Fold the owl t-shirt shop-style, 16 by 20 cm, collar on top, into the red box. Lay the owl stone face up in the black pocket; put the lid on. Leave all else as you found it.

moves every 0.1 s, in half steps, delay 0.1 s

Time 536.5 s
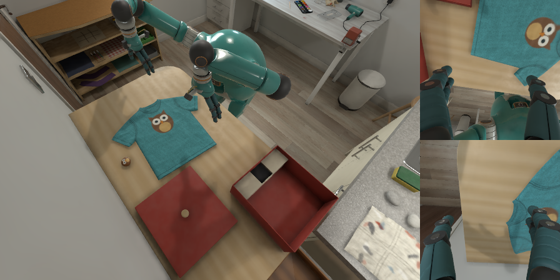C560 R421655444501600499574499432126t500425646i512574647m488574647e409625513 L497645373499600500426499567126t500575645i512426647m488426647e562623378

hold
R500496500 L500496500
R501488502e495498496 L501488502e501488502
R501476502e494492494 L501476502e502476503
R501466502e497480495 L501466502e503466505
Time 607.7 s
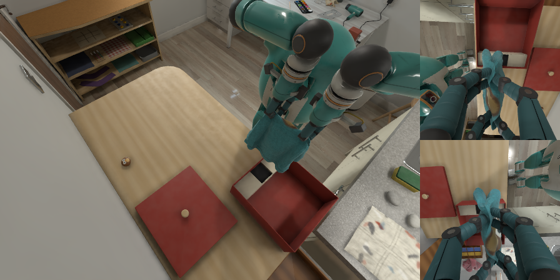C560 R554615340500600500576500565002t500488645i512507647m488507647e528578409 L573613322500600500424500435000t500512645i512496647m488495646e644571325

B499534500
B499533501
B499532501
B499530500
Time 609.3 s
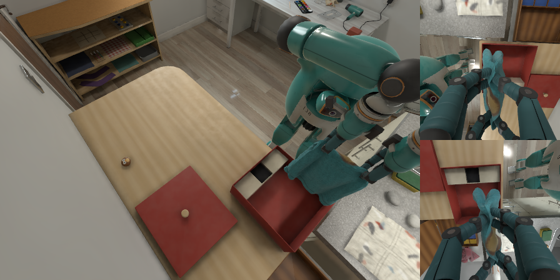C560 R585615313500600500576500565002t500488645i512507647m488507647e560578381 L604613295500600500424500435000t500512645i512496647m488495646e676571297

hold
hold
hold
hold
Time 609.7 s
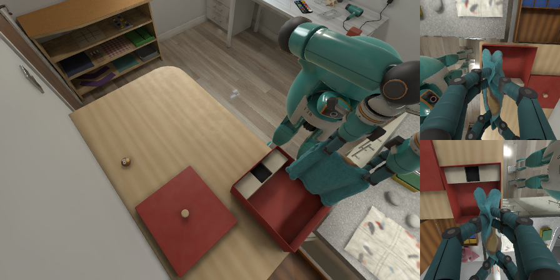C560 R585615313500600500576500565002t500488645i512507647m488507647e561578380 L604613294500600500424500435000t500512645i512496647m488495646e677571296

hold
hold
hold
hold
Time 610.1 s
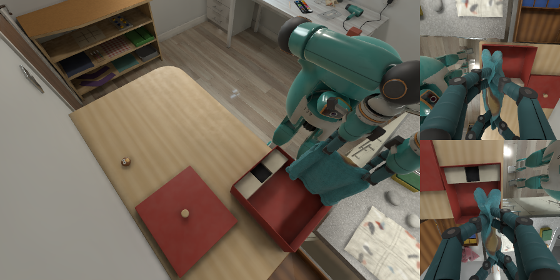C560 R585615313500600500576500565002t500488645i512507647m488507647e561578380 L604613294500600500424500435000t500512645i512496647m488495646e677571296

hold
hold
hold
hold
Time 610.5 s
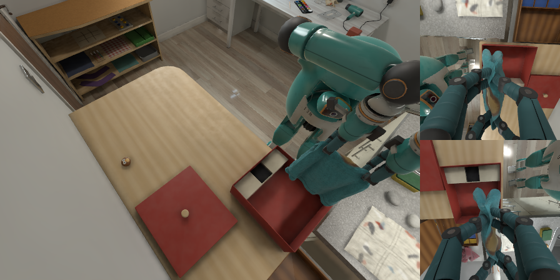C560 R585615313500600500576500565002t500488645i512507647m488507647e561578380 L604613294500600500424500435000t500512645i512496647m488495646e677571296

hold
hold
hold
hold
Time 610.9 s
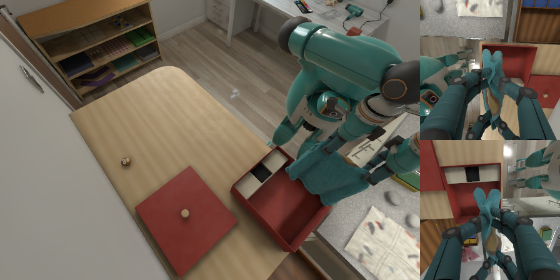C560 R585615313500600500576500565002t500488645i512507647m488507647e561578380 L604613294500600500424500435000t500512645i512496647m488495646e677571296

hold
R507500508 L507500508
R514500516 L516500516
R518500522 L519500519
R520502521 L519500519
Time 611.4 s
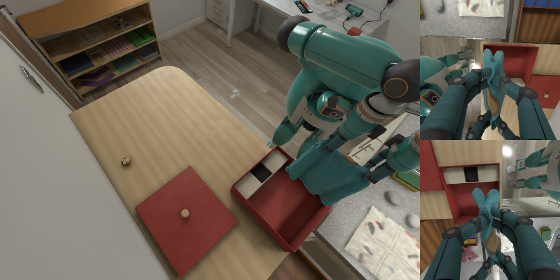C560 R587615314500600500576500565002t500488645i512507647m488507647e560578381 L606613296500600500424500435000t500512645i512496647m488495646e678571296

R519502519 L519500519
R519500519 L520500521
R520500521 L520500521
R520502523 L520500523
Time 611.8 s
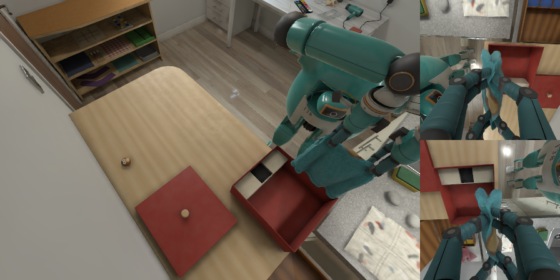C560 R591615319500600500576500565002t500488645i512507647m488507647e558577383 L610614300500600500424500435000t500512645i512496647m488495646e683570296

R520502521 L520502521
R520502521 L520502521
R520504521 L521504520
R520504521 L521504520
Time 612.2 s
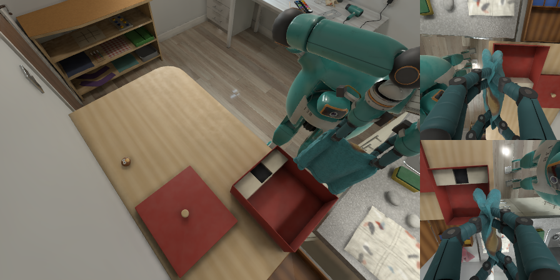C560 R595616324500600500576500565002t500488645i512507647m488507647e557576385 L614614305500600500424500435000t500512645i512496647m488495646e687570297

R519504519 L519504519
R519504519 L519502519
R518504517 L518504517
R518506517 L518506517
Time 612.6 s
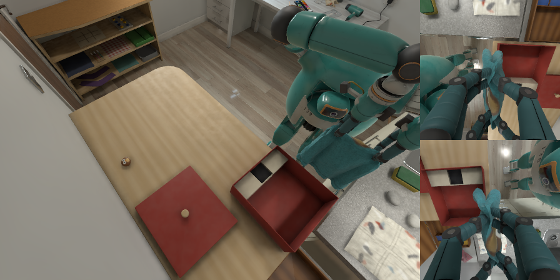C560 R599617327500600500576500565002t500488645i512507647m488507647e556575387 L618615309500600500424500435000t500512645i512496647m488495646e691570297

R518512517 L518512517e518498503
R518518515 L518518517e518500503
R518524515 L518524515e516504499
R517528513 L517526513
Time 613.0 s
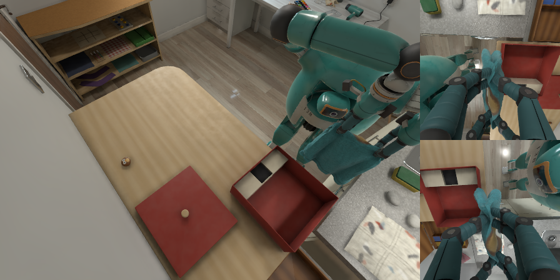C560 R604619332500600500576500565002t500488645i512507647m488507647e555575387 L623618313500600500424500435000t500512645i512496647m488495646e694570297

R511530509 L512530511
R506532506 L508532506
R503534501500500500500 L503534501
R499536498 L499534498
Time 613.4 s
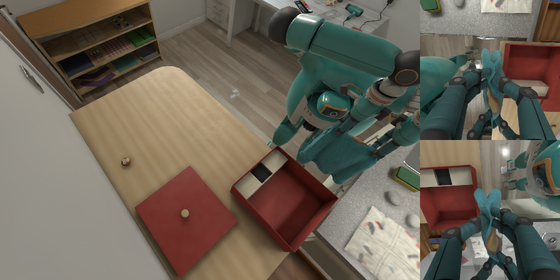C560 R607626334500600500576500565002t500488645i512507647m488507647e554576387 L626624316500600500424500435000t500512645i512496647m488495646e697572296

R497538497 L497536497
R494540496 L494540496
R492538494 L492538494
R489534493 L491536492
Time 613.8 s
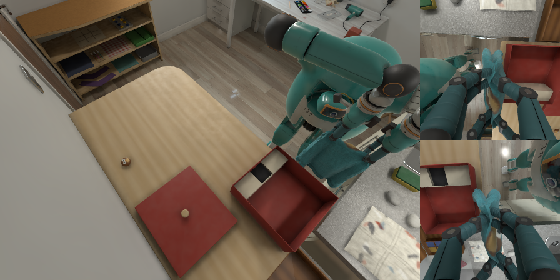C560 R606634333500600500576500565002t500488645i512507647m488507647e552580386 L625632315500600500424500435000t500512645i512496647m488495646e696575295

R489530491 L491530492
R488524489 L488524489e491502497
R482520485 L482520485
R477518482 L477518482
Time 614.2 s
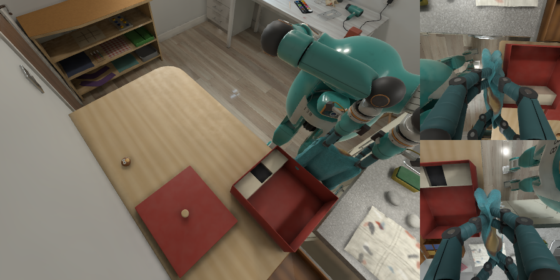C560 R604641332500600500576500565002t500488645i512507647m488507647e551583384 L623639313500600500424500435000t500512645i512496647m488495646e694576293

R474516479 L474518479
R473514477 L473516477
R473514477 L473514477
R473514477 L476512478501500502500
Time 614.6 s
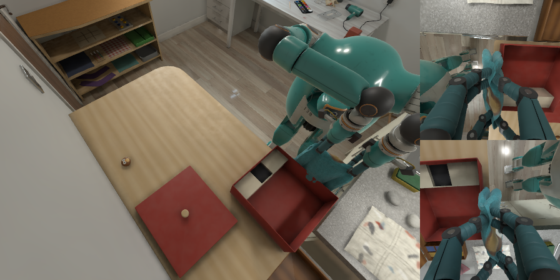C560 R598644327500600500576499565002t500488645i512507647m488507647e549587384 L617643309500600500424500435000t500512645i512496647m488495646e689578292

R477512480 L477512480
R479512482 L479514480
R480514484 L479514482
R480514484 L482514485
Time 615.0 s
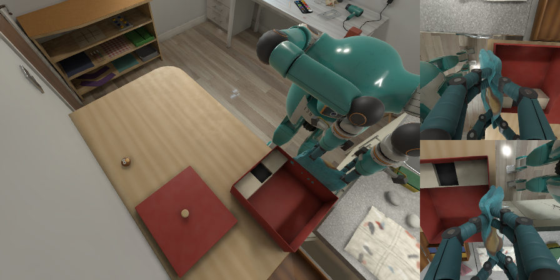C560 R593647323500600500576500565002t500488645i512507647m488507647e548589383 L612645304500600500424500435000t500512645i512496647m488495646e685580290

R480512485 L482512485
R482510485 L482510485
R485510486 L482510485
R485510486 L485512486e484500501
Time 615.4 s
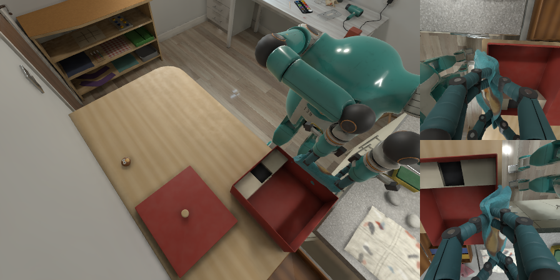C560 R589650319500600500576500565002t500488645i512507647m488507647e548592382 L608648301500600500424500435000t500512645i512496647m488495646e681581289

R485510488 L485510488
R485508488 L486508490
R486508490 L488510489
R488508489 L488508489
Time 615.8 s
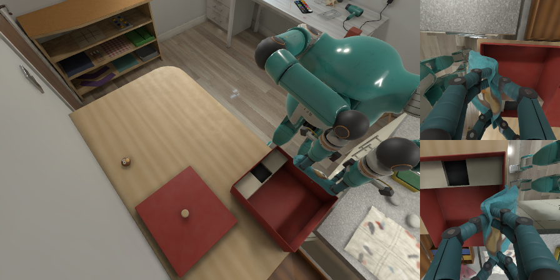C560 R586652316500600500576500565002t500488645i512507647m488507647e548593381 L605650298500600500424500435000t500512645i512496647m488495646e678582289

R492504494
hold
L500500500
hold
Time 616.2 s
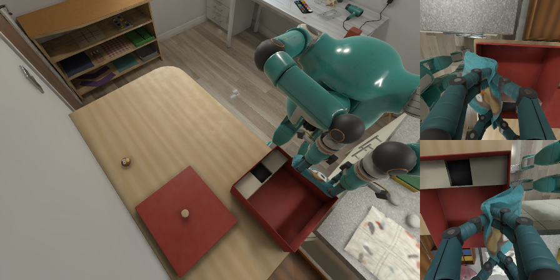C560 R584653315500600500576500565002t500488645i512507647m488507647e548594381 L603651296500600500424500435000t500512645i512496647m488495646e676582289

hold
R499500498
hold
hold
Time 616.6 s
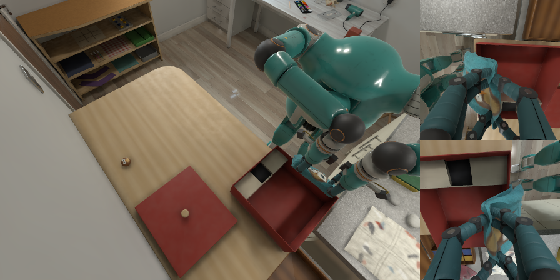C560 R584653315500600500576500565002t500488645i512507647m488507647e548594381 L603651296500600500424500435000t500512645i512496647m488495646e676582289

R497504497 L497504497
R494506496499500503500 L494506496498500501500
R494508494 L494508494
R494506494 L494508494
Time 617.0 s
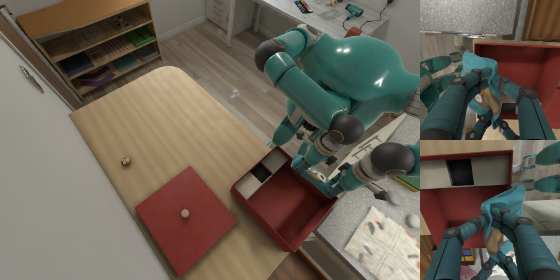C560 R583654314499600499576501565002t500488645i512507647m488507647e548595380 L602652296500600500424499435000t500512645i512496647m488495646e676583289

R494508494 L494508494
R494508494499500503500 L494508494498500501500
R494508494 L494508494
R494506496 L494506496499500503500
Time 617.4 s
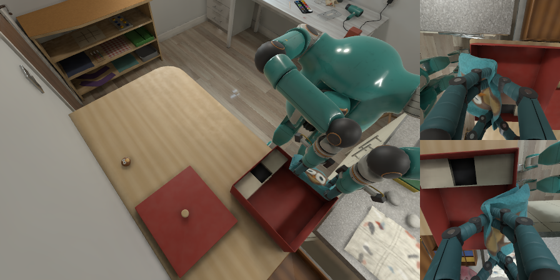C560 R582656313498600499576502565002t500488645i512507647m488507647e548596380 L601654294499600499424499435000t500512645i512496647m488495646e675584289

R494506496 L494506496
R494506494499500503500 L494506494
R494508494 L494508494498500501500
R494508494 L494508494
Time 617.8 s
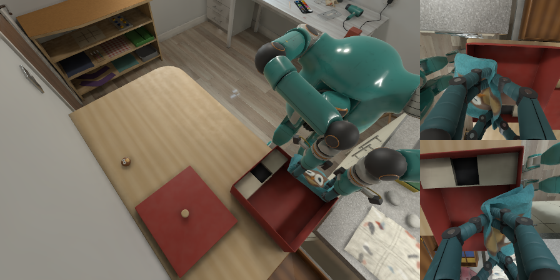C560 R581657311497600498576503565002t500488645i512507647m488507647e548596379 L600655293498600498424498435000t500512645i512496647m488495646e674584288

R492508494498502501500 L494508494
R492506494 L494508494499500503500
R494506496498500501500 L494508496
R494508496499500503500 L494506496
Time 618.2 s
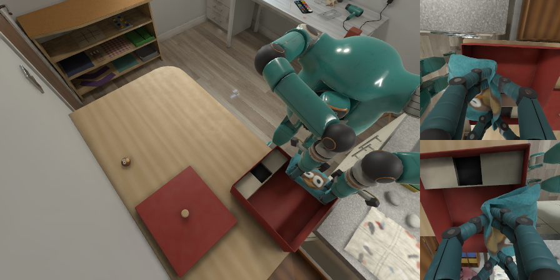C560 R579658310497600498576504565002t500488645i512507647m488507647e548597379 L598657292497600497424496435000t500512645i512496647m488495646e673585288

R494508494499500503500 L494506494498500501500
R494506494 L494508494
R494506494498500501500 L494508494499502503500
R492508494 L492506494
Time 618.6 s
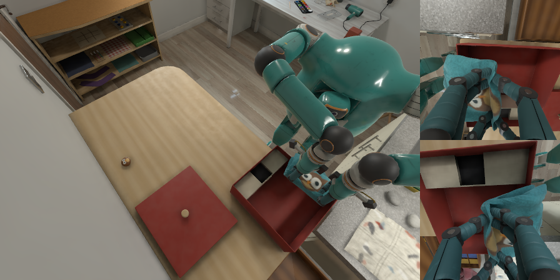C560 R578660309496600497576505565002t500488645i512507647m488507647e548598379 L597659290497600496424495435000t500512645i512496647m488495646e672586288

R492508494499500503500 L494506494499500503500
R494506494 L494508496
R496506495 L494508496498500501500
R494508496498500501500 L494506494498500501500
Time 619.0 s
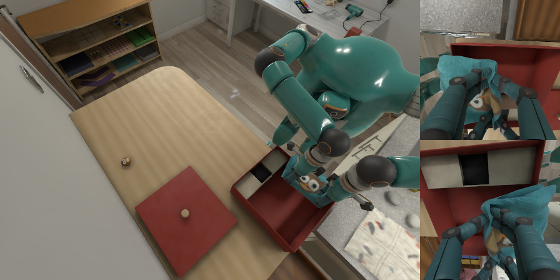C560 R576662308495600496576507565002t500488645i512507647m488507647e549599378 L595660289495600496424494435000t500512645i512496646m488495646e671587288

R494508494 L494506494499500503500
R494506494499500503500 L494508494499500503500
R494506494499500503500 L494508494
R494506494 L492508494498500501500
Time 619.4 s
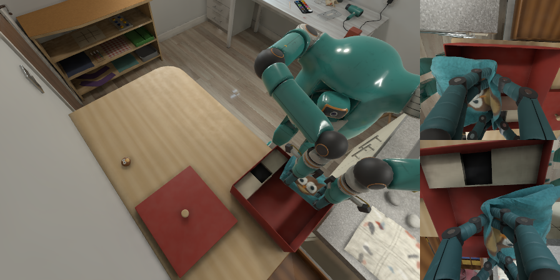C560 R575663306493600495575508565002t500488645i512507647m488507647e549600378 L594662288494600495424492435000t500512645i512496646m488495646e670588287

R492508494499502503500 L492508496499500503500
R492508496 L494506496499500503500
R494508496499500503500 L496506493
R494508494496500501500 L494508494498500501500
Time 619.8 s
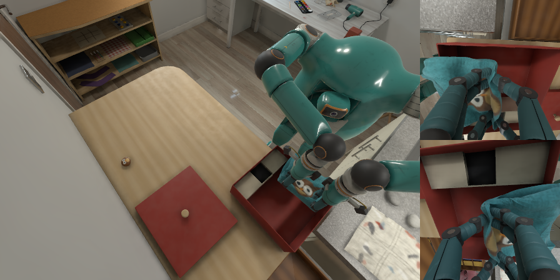C560 R574665305492600494576510565002t500488645i512507647m488507646e549601377 L593663287493600494424490435000t500512645i512496646m488495646e669589287

R492508494 L492508494499500503500
R492506494499500503500 L492506494499500503500
R494506494499500503500 L494506496499500503500
R494506494 L494508496
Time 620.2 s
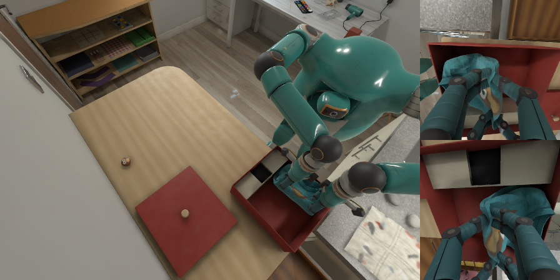C560 R572667304491599493575512565002t500488645i512507647m488507646e549602377 L591665285492599493425489435000t500512645i512496646m488495646e668590287

R492506496499500503500 L494508494496500501500
R494506496 L494508494
R494506494497500503500 L494506496499500503500
R494508494 L494508494499500503500
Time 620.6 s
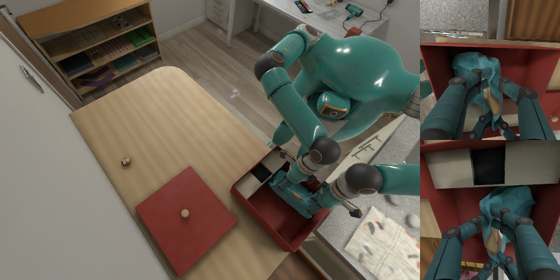C560 R571668303490599492575513565002t500488645i512507647m488507646e549603377 L589666284491599491425487435000t500512645i512496646m488495646e667591287

R494508496 L494508494499500503500
R492508494498500501500 L494508494499500503500
R492508494 L494506494
R495504497499500503500 L495504497498500501500
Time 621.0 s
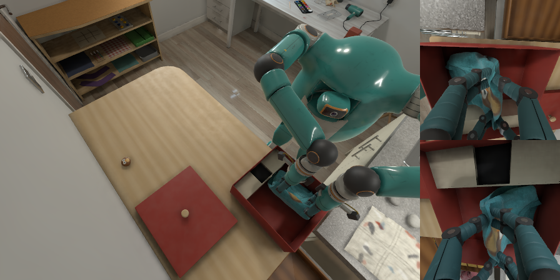C560 R569670301489599490575515564002t500488645i512507647m488507646e549603377 L588668283489599490425485435000t500512645i512496646m488495646e667592286

hold
hold
R500500500
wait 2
R499502498 L499502496499502503500
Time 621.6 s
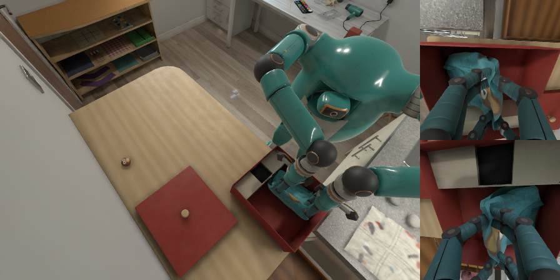C560 R568670301488599490575516564002t500488645i512507647m488507646e549604376 L588668283489599490425485436000t500512645i512496646m488495646e666592286

R496506495498502501500 L496504495
R494508494 L494506496499500503500
R492508494496500501500 L492506494499500503500
R492506494497500503500 L494506494497500503500
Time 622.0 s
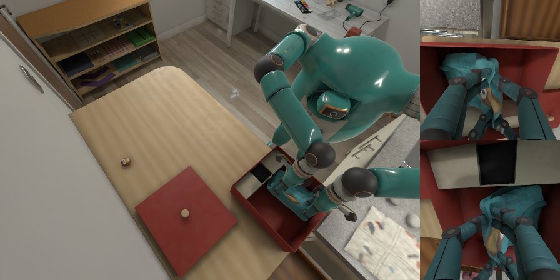C560 R568671300487599489575517564002t500488645i512507647m488507646e549604376 L587669282487598489425483436000t500512645i512496646m488495646e666593286

R494506494497500503500 L494506494497500503500
R496506493 L494508494499500503500
R494506496499500503500 L494508494499500503500
R492506496497500503500 L494508494497500503500
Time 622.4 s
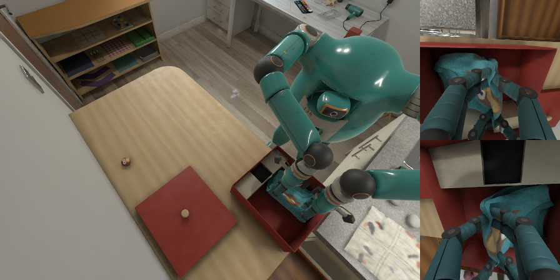C560 R566673299486598487575519564002t500488645i512507647m488507646e549605376 L585671280485598487425480436000t500512645i512496646m488495646e665594286

R492506494497500503500 L494506496e496496501
R492508494 L494506496499500503500
R494508494499500503500 L494506494499500503500
R494504494497500503500 L494506494497500503500
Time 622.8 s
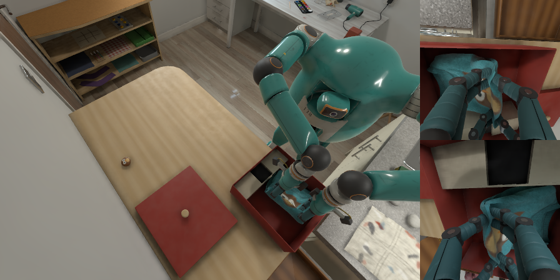C560 R564674297484598486574522563002t500488645i512507647m488507646e549606376 L584672279483598486426478437000t500512645i512496646m488495646e664594286

R494506496 L494508496
R494508496499500503500 L494508496499500503500
R494508494497500503500 L494508494497500503500
R494508494 L494508494
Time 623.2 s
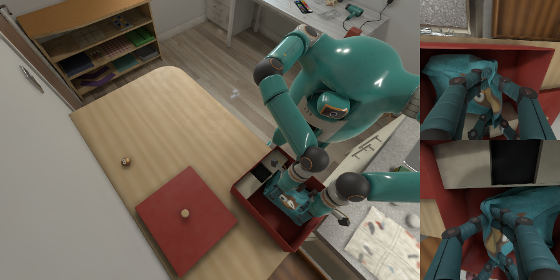C560 R563676296482597484574524563002t500488645i512507647m488507646e549607375 L582674278481597484426476437000t500512645i512496646m488495646e664595286

R494508496499502503500 L494508496499500503500
R494508496499500503500 L494508494499500503500
R494508494497500503500 L494508494497500503500
R492508494m500481490 L494508496
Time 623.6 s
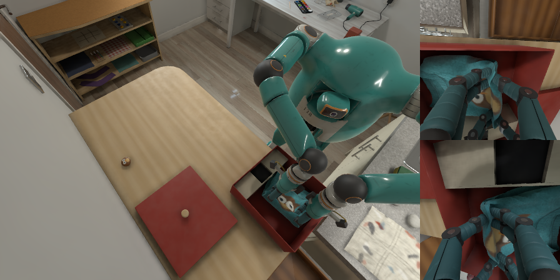C560 R562677295480596483573526563002t500488645i512507647m488507646e549608375 L581676276480596483427473437000t500512645i512496646m488495646e663596286

R492508496499500503500 L494506496499502503500
R494508496499500503500 L494506494499502503500
R496508493497500503500 L494508494497500503500
R494508494 L494510496
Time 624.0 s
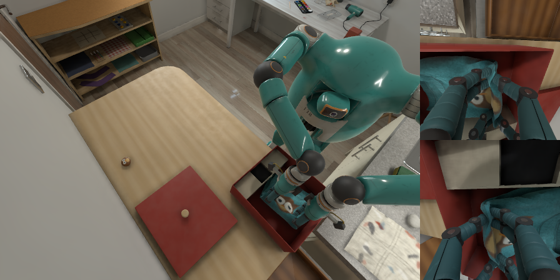C560 R560679294478596482573529562002t500488645i512507646m488507646e549609374 L579677275478596482427471438000t500512645i512496646m488495646e663597285

R494508496 L495508497499500503500
R494506496499500503500 L492508496499500503500
R494506496497500503500 L494508494
R494508494 L494508494497500503500
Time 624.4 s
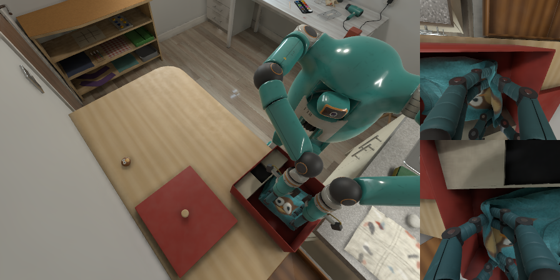C560 R559681293477595480572531562002t500488645i512507646m488507646e550610374 L578679274476595480427469438000t500512645i512496646m488495646e662598285

R492508494499500503500 L494508496
R494508496497500503500 L495508497
R494508496 L494508496499500503500
R494508496 L494508496497500503500
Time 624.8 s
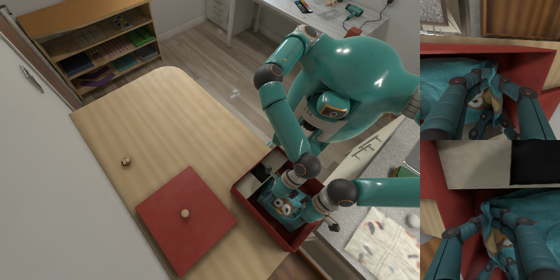C560 R558683291475594478572533561002t500488645i512507646m488507646e550611374 L577681273475595479428467439000t500512645i512496646m488495646e661599285

R494508496499500503500 L496508495
R494510496497500503500 L496508495498500501500
R494510496 L494510494499500503500
R494508496499500503500 L494510494499500503500
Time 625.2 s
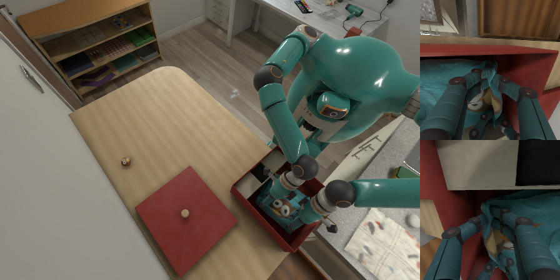C560 R556685290474594477571535561002t500488645i512507646m488507646e550612374 L576683272474594478428465439000t500512645i512496646m488495646e660600285

R496506495 L494506496499500503500
hold
L500502500
hold
hold
